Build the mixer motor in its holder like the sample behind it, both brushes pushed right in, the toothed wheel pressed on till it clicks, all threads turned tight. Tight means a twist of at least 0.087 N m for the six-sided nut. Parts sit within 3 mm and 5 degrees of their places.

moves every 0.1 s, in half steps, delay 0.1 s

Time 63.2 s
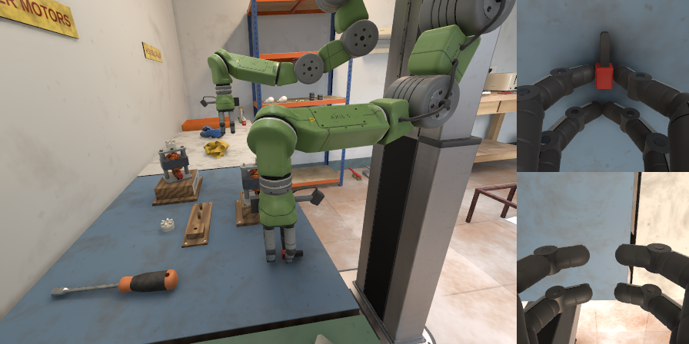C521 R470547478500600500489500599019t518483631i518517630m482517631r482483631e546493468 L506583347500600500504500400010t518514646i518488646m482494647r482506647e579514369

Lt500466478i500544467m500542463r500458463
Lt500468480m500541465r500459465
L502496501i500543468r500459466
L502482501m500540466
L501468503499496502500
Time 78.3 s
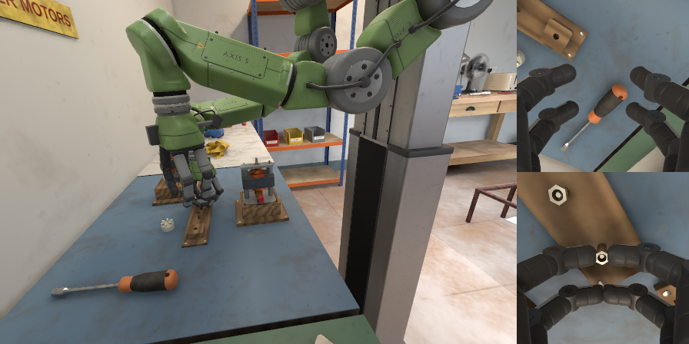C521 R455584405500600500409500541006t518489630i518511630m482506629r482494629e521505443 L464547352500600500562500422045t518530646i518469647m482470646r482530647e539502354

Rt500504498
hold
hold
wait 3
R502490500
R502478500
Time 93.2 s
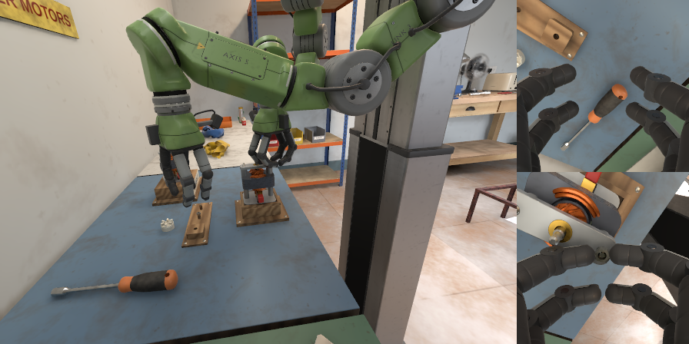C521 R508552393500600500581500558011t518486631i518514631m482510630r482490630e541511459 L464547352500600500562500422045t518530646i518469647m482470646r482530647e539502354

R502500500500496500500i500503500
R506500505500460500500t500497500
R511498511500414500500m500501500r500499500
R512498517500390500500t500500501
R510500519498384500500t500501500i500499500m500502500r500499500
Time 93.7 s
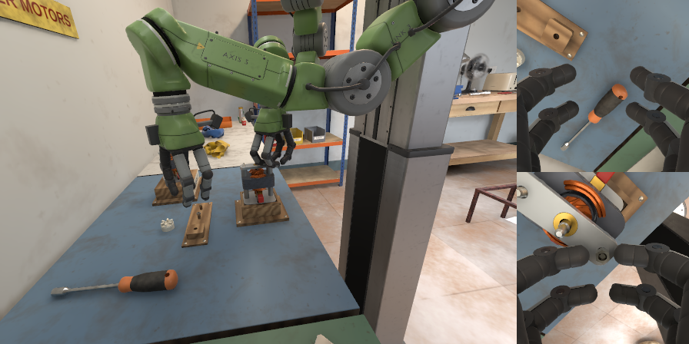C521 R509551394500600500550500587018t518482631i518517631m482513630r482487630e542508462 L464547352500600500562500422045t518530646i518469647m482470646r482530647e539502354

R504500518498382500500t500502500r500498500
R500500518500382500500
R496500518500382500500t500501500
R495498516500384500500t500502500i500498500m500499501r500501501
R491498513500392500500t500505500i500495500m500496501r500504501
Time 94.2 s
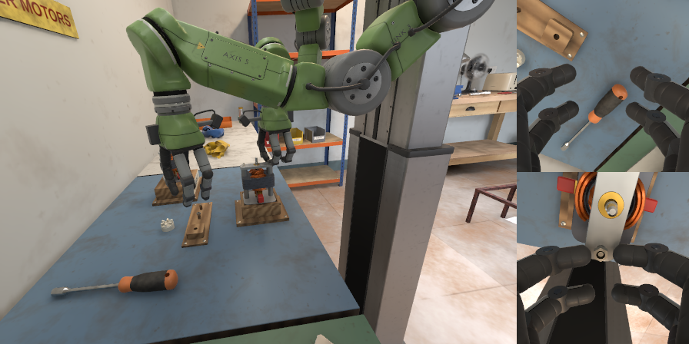C521 R509551399501600500446500584015t518484631i518516631m482515630r482485630e545502466 L464547352500600500562500422045t518530646i518469647m482470646r482530647e539502354

R489500509500406500500t500505500i500495500
R493500505500438500500t500501499i500498499m500498499r500502499
R498500502500476502500t500503497i500494496m500494496r500506496
Rt500507495i500489493m500489493r500511493
Rt500508495i500488492m500489493r500511493
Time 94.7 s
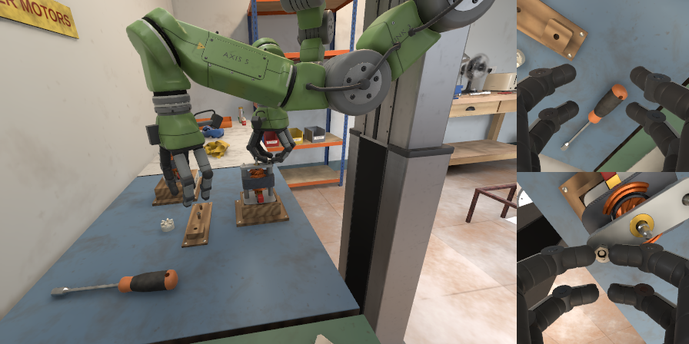C521 R507552401500600500409500541007t518488630i518511629m482509629r482491629e546500467 L464547352500600500562500422045t518530646i518469647m482470646r482530647e539502354

Rt500509496i500487493m500491495r500509495
R502498500500504500500
R506498497500540500500i500488495m500491496r500509496
R513500493500586500500t500506497i500491497m500494498r500506498
R513500489500610500500t500504498i500494498m500498499r500502499
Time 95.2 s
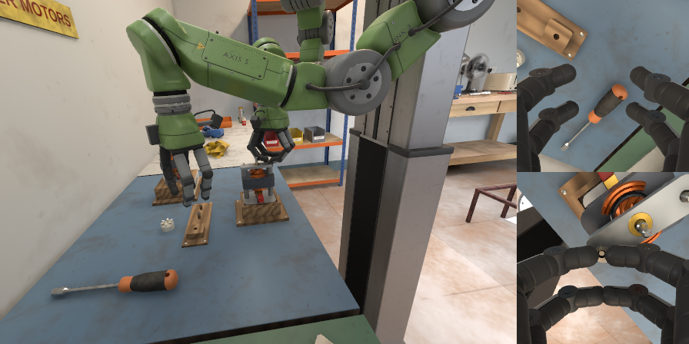C521 R508551400500600500419500559004t518490630i518510629m482506628r482494628e545501466 L464547352500600500562500422045t518530646i518469647m482470646r482530647e539502354

R511502485500616500500i500495498m500498499r500502499
R508502483500618498500t500503498m500499499r500501499
R504502482500618498500i500496498m500499500r500501500
R500500484500618500500
R496500484500616500500i500495498
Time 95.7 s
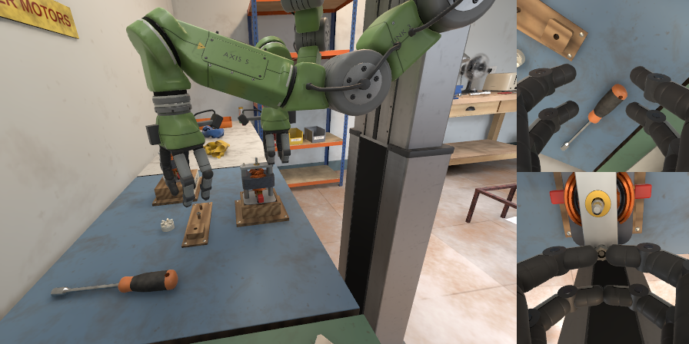C521 R510551396500600500514500599006t518489630i518510630m482507628r482493628e542508463 L464547352500600500562500422045t518530646i518469647m482470646r482530647e539502354

R493500487500602500500m500498499r500502499
R493500491500582500500i500496498
R494500495500556500500t500501499i500498499m500499499r500501499
R496500500500532500500t500499500i500501500m500501500r500499500
R498500500500516500500
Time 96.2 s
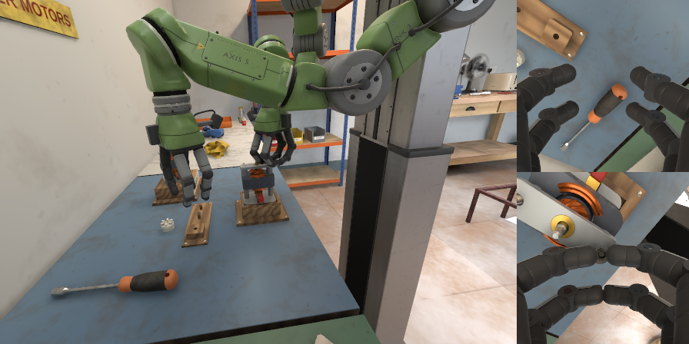C521 R508551393500600500578500562006t518488630i518511630m482507628r482493629e541511459 L464547352500600500562500422045t518530646i518469647m482470646r482530647e539502354

R500500502500502500500t500498500i500502500m500502500r500498500
R505500507500460500500t500498500i500502500m500503500r500497500
R511500511500414500500t500497500i500503500m500504500r500496500
R513500513500388500500t500498500i500502500m500505501r500496501
R510500517500382500500t500499500m500504501r500496501
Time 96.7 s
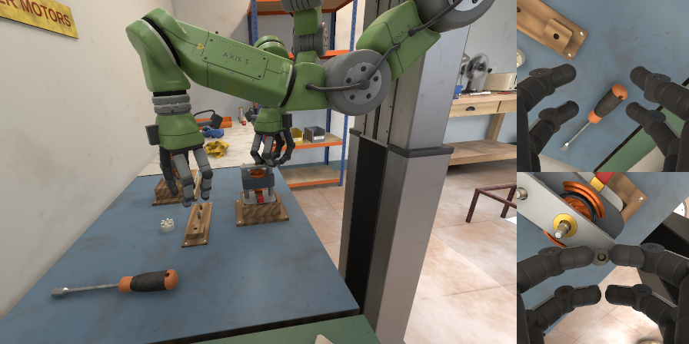C521 R509551395500600500550500586013t518485630i518514630m482510629r482489629e542508462 L464547352500600500562500422045t518530646i518469647m482470646r482530647e539502354

R506500519500382500500m500504501r500497501
R500498518500382500500
R496498518500382500500m500502501r500498501
R492500517500384500500t500503500i500499500m500499501r500501501
R491500513500392500500t500506501i500496501m500496501r500504501
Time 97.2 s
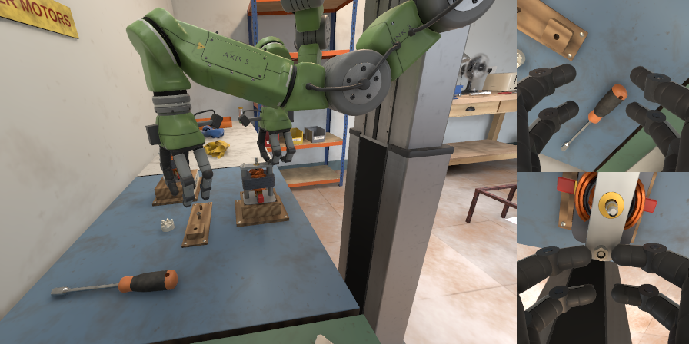C521 R509551399500600500445500584014t518485630i518515630m482515630r482486630e545502466 L464547352500600500562500422045t518530646i518469647m482470646r482530647e539502354

R489498509500406500500t500505500
R493498505500438500500t500500499i500499499m500499499r500501499
R498500502t500503497i500494496m500495496r500505496
Rt500506495i500489492m500491493r500509493
Rt500504498i500493496m500495497r500505497
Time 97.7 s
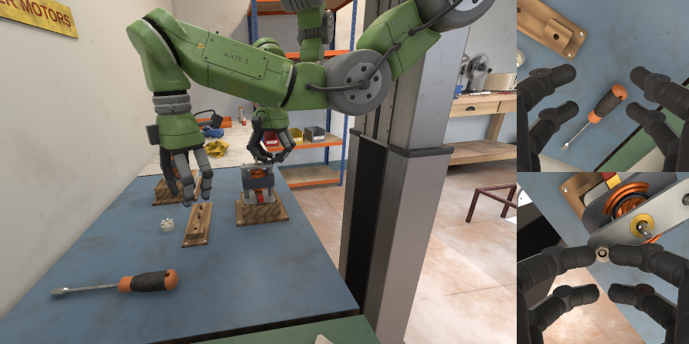C521 R507551401500600501409500541007t518488630i518511630m482510628r482491628e545500466 L464547352500600500562500422045t518530646i518469647m482470646r482530647e539502354

Ri500495498m500498500r500502500
R502500498500502500500i500496499
R506500497500538500500
R513500493500586500500
R513500487500612500500t500504498i500494497m500498499r500502499
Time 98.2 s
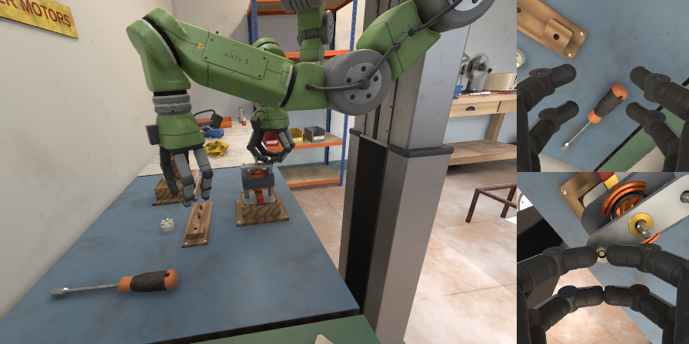C521 R508551401500600500419500558006t518489630i518511629m482507628r482493628e545501466 L464547352500600500562500422045t518530646i518469647m482470646r482530647e539502354

R511500485500618500500t500506497i500493496m500496498r500504498
R508500483500618500500i500491496m500495498r500505498
R504500482500618500500t501507496i500490495m500494497r500506497
R498500484500618500500
R496500484500616498500t500508496i500489494m500493496r500507496
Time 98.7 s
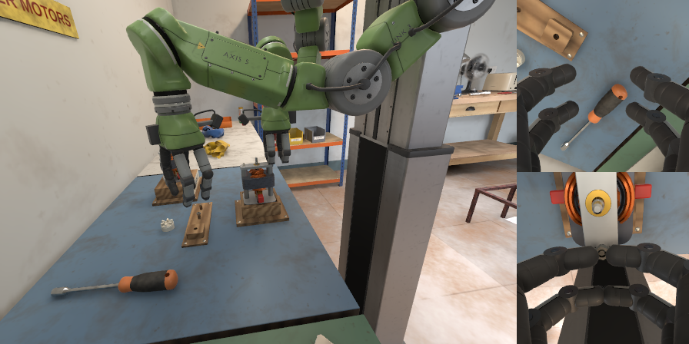C521 R510551396500600500515500599004t518490629i518510630m482506628r482494628e542508463 L464547352500600500562500422045t518530646i518469647m482470646r482530647e539502354

R493500487500602500500t500507497i500490495m500494497r500506497
R491500493500584500500t500506498i500492497m500495498r500505498
R494500497500556500500t500502499i500496498m500498499r500502499
R496502500500532500500t500499500i500500499m500500499r500500499
R500502502500514500500i500501500m500501500r500499500
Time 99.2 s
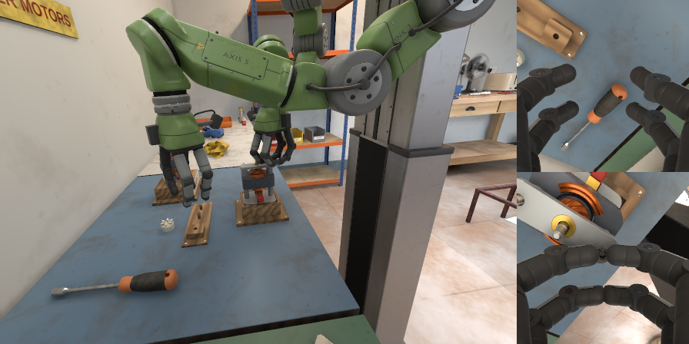C521 R508551393500600500578500562005t519490630i518510630m482507628r482494628e541511459 L464547352500600500562500422045t518530646i518469647m482470646r482530647e539502354

Rt500498500i500502500m500502500r500498500
Rt500498499i500502500m500503500r500497500
Rt500497499i500503500m500503500r500497500
Ri500502500
Rm500502500r500498500
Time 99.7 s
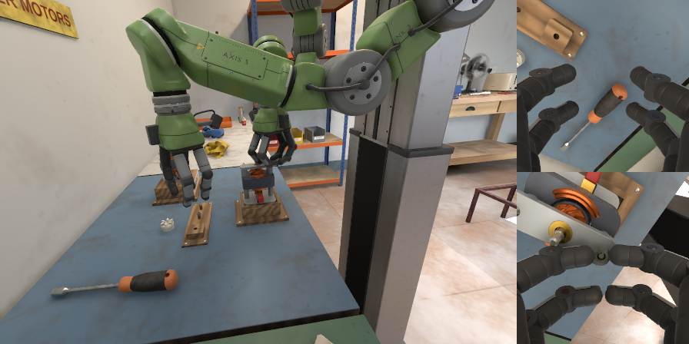C521 R508551393500600500581500559013t519485629i518514630m482510628r482490628e541511459 L464547352500600500562500422045t518530646i518469647m482470646r482530647e539502354

R504500502500482500500t500500501m500503501r500496501
R507500507500438500500t500500501i500501500m500504502r500496502
R511498511500400500500r500496502
R511498515500384500500
R508500519500382500500m500501501
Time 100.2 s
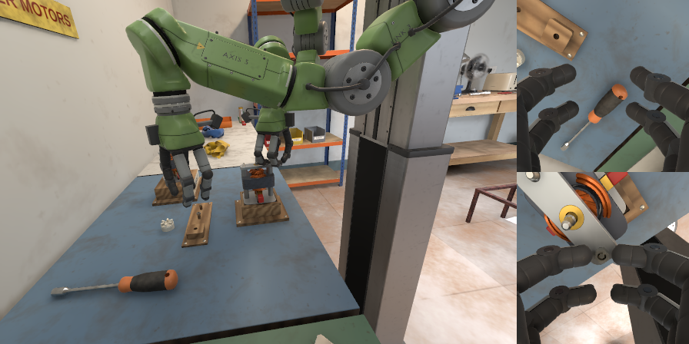C521 R509551395500600500530500595014t519485630i518515630m482514630r482486630e542508462 L464547352500600500562500422045t518530646i518469647m482470646r482530647e539502354

R502500518500384500500m500501501
R498498518500382500500
R494498518500382500500
R493500515500388500500t500505500i500496500m500496500r500504500
R489500511500400500500m500495500
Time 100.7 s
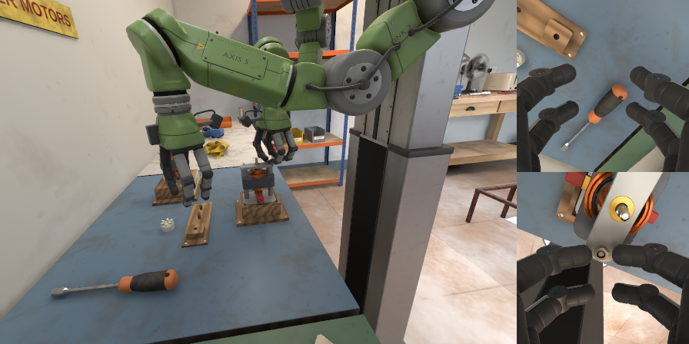C521 R508551400500600501430500571012t519486630i518514630m482514631r482486630e545502466 L464547352500600500562500422045t518530646i518469647m482470646r482530647e539502354

R491500507500422500500i500496501r500504501
R496500504500458500500t500500499i500499499m500498498r500501499
Rt500503497i500494496m500494496r500506496
Rt500506495i500490492m500491493r500509493
Rt500504497i500494496m500496497r500505497
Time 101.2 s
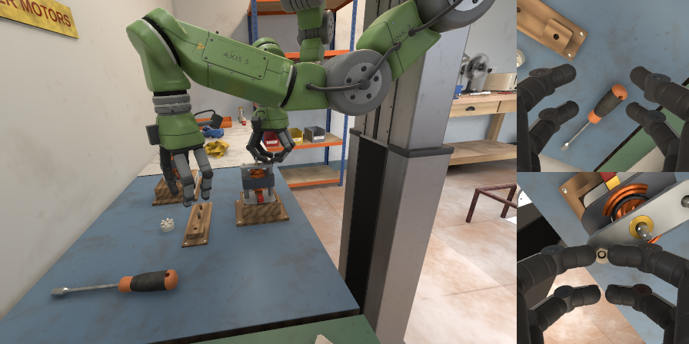C521 R507551401500600501409500541006t519489629i518510629m482506627r482493627e545500466 L464547352500600500562500422045t518530646i518469647m482470646r482530647e539502354

Rt500504499i500496499m500499500r500501500
R504498498500518500500t500503500m500499501r500501501
R511500495500564500500
R513500491500602500500t500504499i500494498m500498500r500502500
R513500487500614500500t500505498i500493497m500496499r500504499
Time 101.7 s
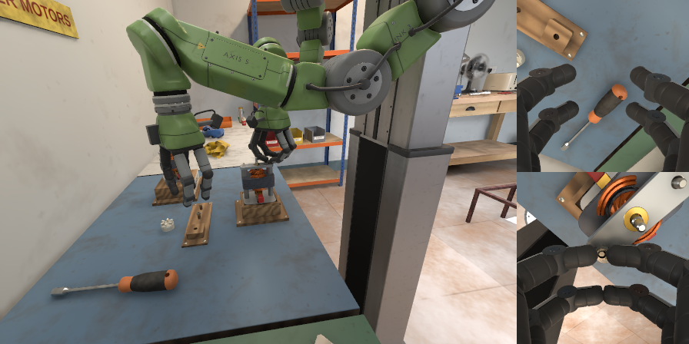C521 R509551400500600500434500575006t519489630i518511630m482507628r482493628e545502466 L464547352500600500562500422045t518530646i518469647m482470646r482530647e539502354

R509500485500616500500i500492496m500496498r500504498
R506500482500618500500i500493496
R502502482500618500500i500494497m500498499r500502499
R498500484500618500500t500504498
R493500485500612500500t500503499i500495498m500499500r500501500
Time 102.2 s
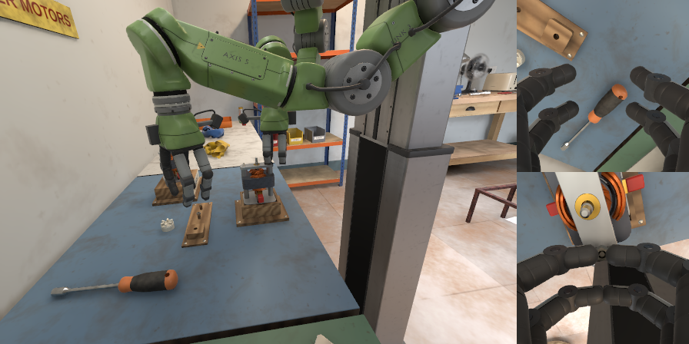C521 R509551395500600500536500593005t519489630i518510630m482506628r482493628e542508462 L464547352500600500562500422045t518530646i518469647m482470646r482530647e539502354

R493502489500594500500i500496498m500499500r500501500
R495500493500570500500t500501500i500497499m500499500r500501500
R496500498500544500500t500501500i500499500m500500499r500500499
R498502500500522500500t500499500i500501500
R500502502500508500500i500501500m500501500r500499500
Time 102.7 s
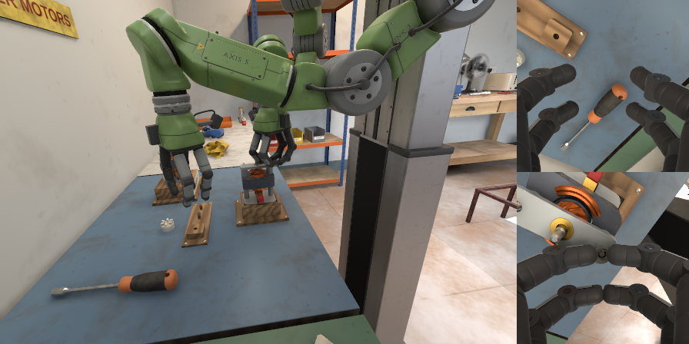C521 R508551393500600500581500559007t519489631i518511631m482507628r482493629e541511459 L464547352500600500562500422045t518530646i518469647m482470646r482530647e539502354

R504500504500484500500t500498499i500502499m500502500r500498500
R509500507500436500500t500497499i500503499m500503500r500497500
R511500513500398500500t500496500i500503500m500504500r500497500
R510498517500384500500t500498500m500505500r500496500
R508498519500382500500m500505501r500496501
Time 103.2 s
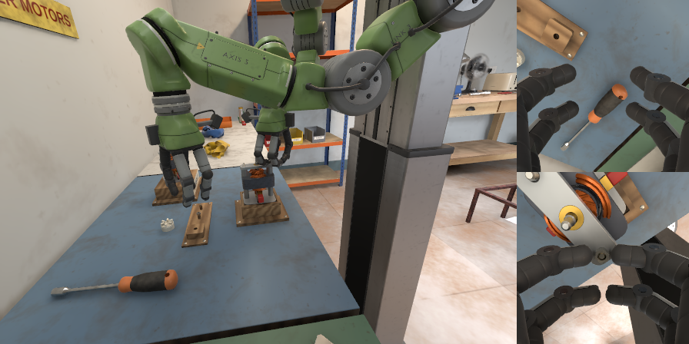C521 R509551395500600500531500595014t519484630i518515630m482511629r482489629e542508462 L464547352500600500562500422045t518530646i518469647m482470646r482530647e539502354

R504500518500382500500m500504502r500496502
R498500518500382500500
R493498515500382500500
R491498513500388500500t500505501i500496501m500496501r500504501
R491500511500398500500i500495500
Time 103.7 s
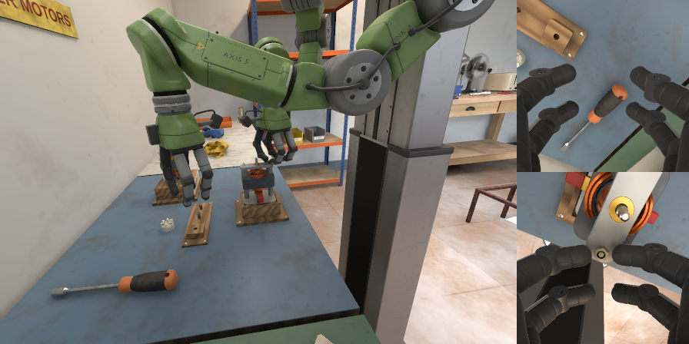C521 R508551400500600500430500571013t519485630i518514631m482514631r482486631e545502466 L464547352500600500562500422045t518530646i518469647m482470646r482530647e539502354

R491500509500420500500t500501500i500499500m500499500r500501500
R496500504500458500500t500502498i500497497m500496497r500504497
Rt500506496i500492494m500492494r500508494
Rt500509495i500487492m500488492r500512492
Ri500489494
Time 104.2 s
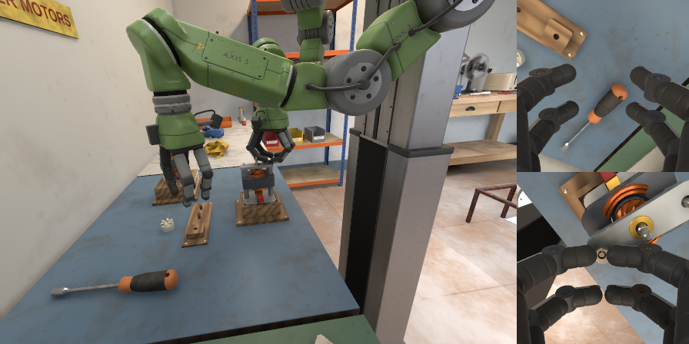C521 R507552401500600500409500541005t519489629i518511629m482506627r482494627e545500466 L464547352500600500562500422045t518530646i518469647m482470646r482530647e539502354

Rt500508496i500487494m500491496r500509496
R504498498500518500500
R511500495500564500500t500508496i500487493
R513500491500602500500i500488493m500492496r500508496
R513500487500616500500t500506497i500491495m500495497r500505497
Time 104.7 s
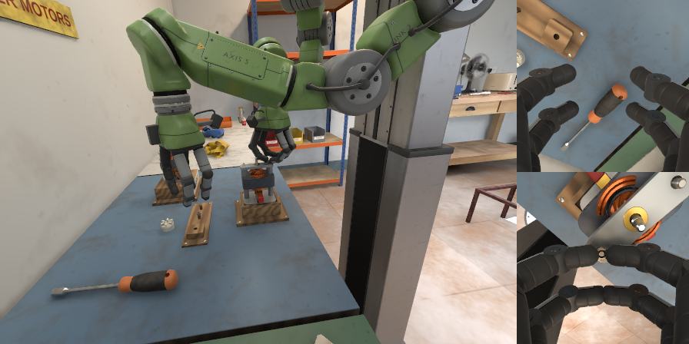C521 R509551400500600500434500575004t519490630i518510630m482506628r482494628e545502466 L464547352500600500562500422045t518530646i518469647m482470646r482530647e539502354

R510500483500616500500t500504498i500493497m500497499r500503499
R506500482500618500500t500503499i500495498m500499500r500501500
R502500482500618500500t500502499i500496498m500500501r500500501
R498502484500618500500i500497498m500501500r500499500
R493502485498610500500t499501499i500498499m500501500r500499500
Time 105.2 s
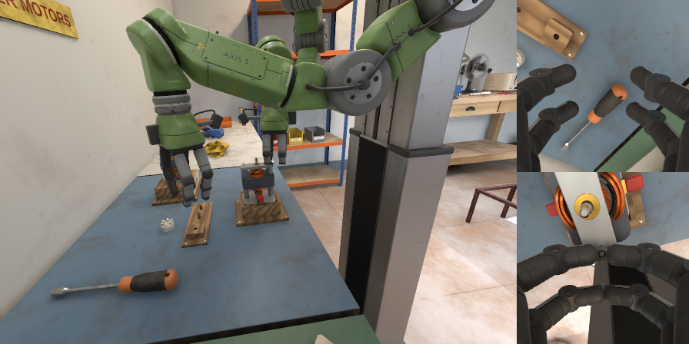C521 R509551395500600500536500593005t519489630i518510630m482507629r482493629e542508462 L464547352500600500562500422045t518530646i518469647m482470646r482530647e539502354

R493500489498592500500m500501500r500499500
R495500493500570498500t500501500i500499500
R496500498500544498500t501500500m500499500r500501500
R498500500500522500500t501499500i500501500m500501500r500499500
Rt500499500
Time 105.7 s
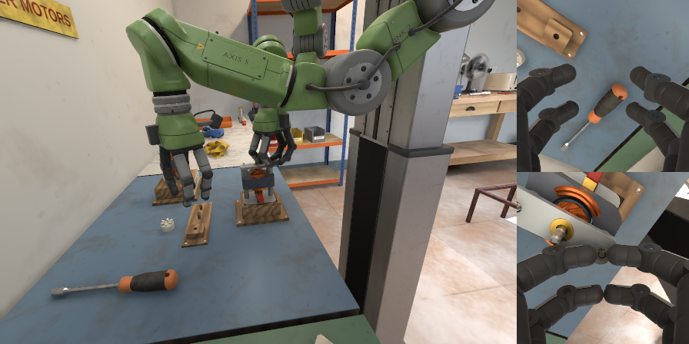C521 R508551393500600500581500559007t519488630i518511630m482508629r482492629e541511459 L464547352500600500562500422045t518530646i518469647m482470646r482530647e539502354

R502500500500502500500t500498500i500502500m500503500r500497500
Rt500497500i500503500m500503500r500497500
Rt500496500i500503500m500503500r500497500
R502500500500498500500t500498500i500502500m500504501r500496501
R506500505500464500500r500496501
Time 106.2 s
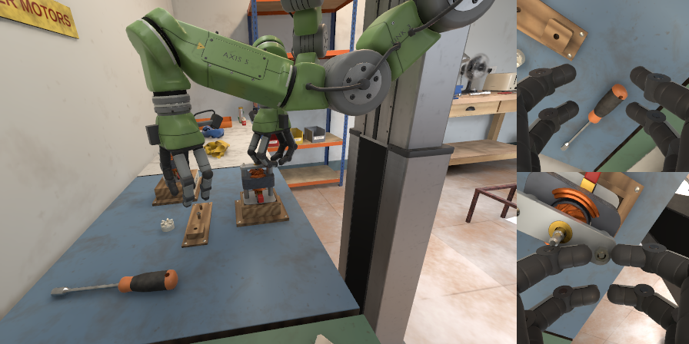C521 R508551393501600500581500558015t519484630i518515630m482512629r482488629e541511459 L464547352500600500562500422045t518530646i518469647m482470646r482530647e539502354

R511500511500418502500t500501500m500503501
R513500515500390502500r500498501
R508498517500384500500
R504498518500382500500
R500500520498382500500
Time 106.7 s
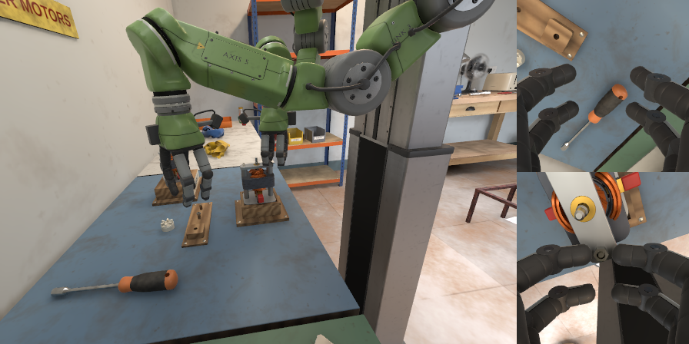C521 R510551397500600500500500600014t519485630i518515630m482514630r482485630e543506464 L464547352500600500562500422045t518530646i518469647m482470646r482530647e539502354

R496500518500384500500
R495500516500382500500t500501500i500499500r500501500
R491498513500390500500t500505500i500495500m500496500r500505500
R489498509500402500500
R493500505500434500500t499500500i500499500m500500501r500501500
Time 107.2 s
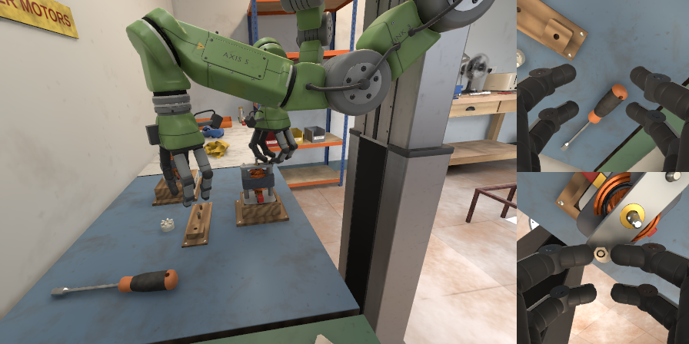C521 R508551401501600500414500551008t519488631i518512631m482512630r482489631e545500466 L464547352500600500562500422045t518530646i518469647m482470646r482530647e539502354

R498500504500472500500t500501498i500497498m500498498r500502498
Rt500505496i500492494m500493495r500507495
Rt500508495i500487492m500488492r500512492
Ri500489494m500490495
R502500498500502502500t500509496i500487494m500492497r500508497
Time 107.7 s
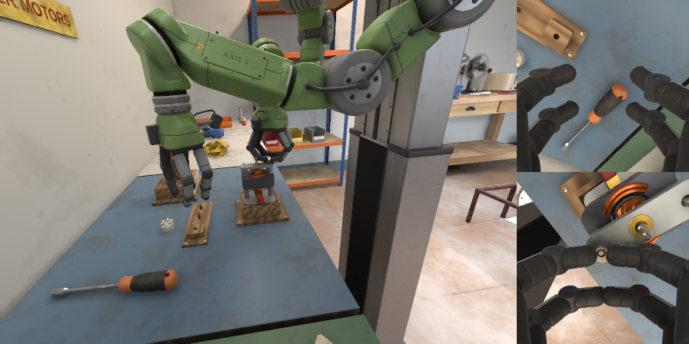C521 R507551401501600500408500540005t518489629i518510629m482506626r482494626e546500466 L464547352500600500562500422045t518530646i518469647m482470646r482530647e539502354

R506500497500536502500r500508497
R513500493500582500500i500487493m500492497
R513500487500610500500i500488494m500493497r500507496
R511500485500618500500t500506496i500491495m500495498r500505497
R508500483500618500500t500505498i500493497m500498500r500503499
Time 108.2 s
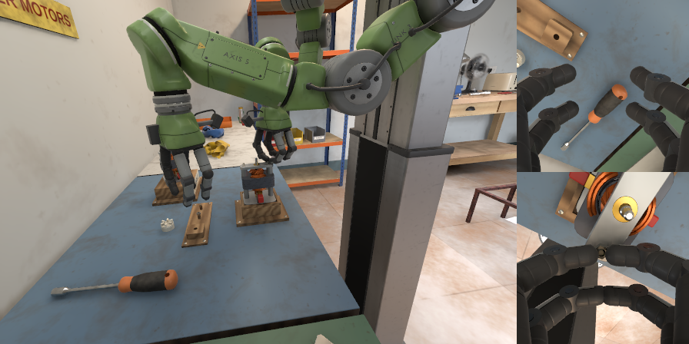C521 R510551399500600500459500591005t519489630i518510630m482506627r482495628e544504466 L464547352500600500562500422045t518530646i518469647m482470646r482530647e539502354

R502500482500618500500t500503499i500495498m500500501r500501500
R498500482498618500500t500502499i500497498m500501501r500499500
R496502484498618500500i500498499m500502501
R493502487500604498500t500501499i500498499r500498500
R491500491500584498500
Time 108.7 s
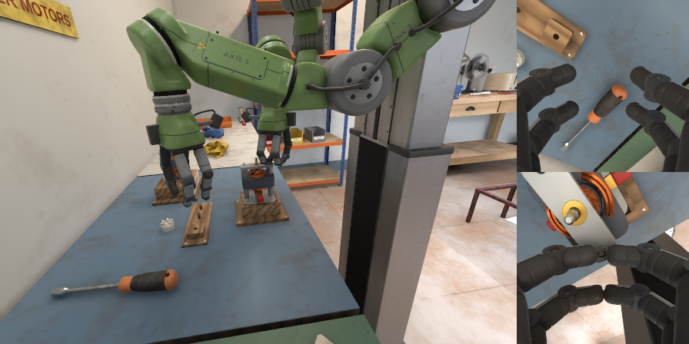C521 R509551394500600500559500581006t519489630i518511630m482508629r482493629e541510461 L464547352500600500562500422045t518530646i518469647m482470646r482530647e539502354

R494500495500558500500t500501500i500499500r500500501
R496500500500534500500t500500501i500499500m500499500r500501500
R500502500500516500500t500499500i500501500m500501500r500499500
Rt500498500i500502500m500502500
R506500505500466500500t500497500i500503500m500503500r500497500
